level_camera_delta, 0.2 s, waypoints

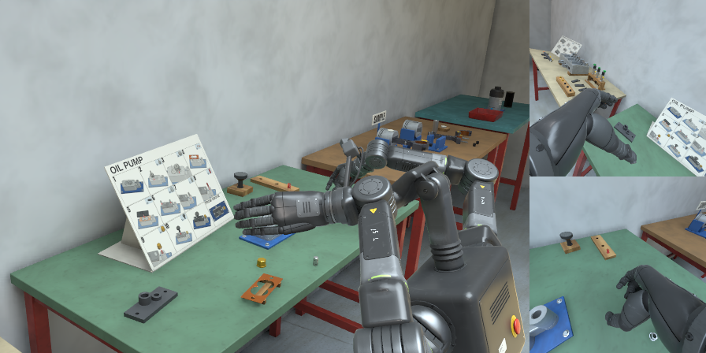R 251 619 1663, -51 86 -4, -7 1 100, 33, tips 15 14 124, 15 80 125, 6 44 74, -10 40 66, -21 39 59. L 22 405 959, -50 49 71, 86 16 49, 96, tips 15 12 123, 21 -106 124, 4 -106 125, -13 -107 122, -28 -104 102. Base. Camera 714, 2 33 94, 100 -5 0

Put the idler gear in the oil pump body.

R517512551501516496499t500500500i499500500m500500500r500500500l500500500 L500500500 B500500500
